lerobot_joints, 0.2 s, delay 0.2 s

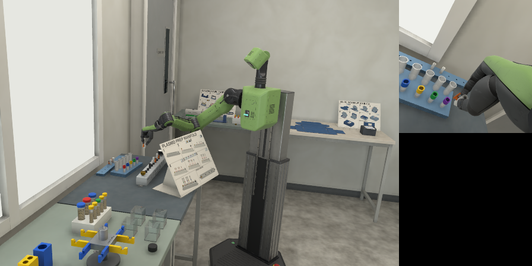R joints 11 47 104 -98 69, 476 -518 170, 7 -21 -98, 32 -92 22, 1, tips 16 34 123, 17 56 125, 6 45 62, -10 43 56. Torso joints 786. Base. Camera 1787 1171 803, -71 -66 -25, -69 72 6
{"j1.pos": 11.1, "j2.pos": 46.6, "j3.pos": 104.3, "j4.pos": -97.7, "j5.pos": 68.9, "grip.pos": 1, "thumb_x.pos": 15.9, "thumb_y.pos": 34.5, "thumb_z.pos": 123.4, "index_x.pos": 16.7, "index_y.pos": 56.2, "index_z.pos": 125.2, "middle_x.pos": 6.4, "middle_y.pos": 45.3, "middle_z.pos": 62.4, "ring_x.pos": -9.9, "ring_y.pos": 42.8, "ring_z.pos": 55.8, "t1.pos": 786.0, "forward.pos": 0.0, "left.pos": 0.0, "turn_left.pos": 0.0}

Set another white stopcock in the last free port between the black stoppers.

{"j1.pos": 11.8, "j2.pos": 39.7, "j3.pos": 108.6, "j4.pos": -97.5, "j5.pos": 60.7, "grip.pos": 0, "thumb_x.pos": 18.0, "thumb_y.pos": 45.3, "thumb_z.pos": 119.7, "index_x.pos": 17.7, "index_y.pos": 45.8, "index_z.pos": 121.5, "middle_x.pos": 6.4, "middle_y.pos": 45.3, "middle_z.pos": 62.3, "ring_x.pos": -9.9, "ring_y.pos": 42.8, "ring_z.pos": 55.7, "t1.pos": 786.0, "forward.pos": -0.2, "left.pos": 0.0, "turn_left.pos": 0.0}
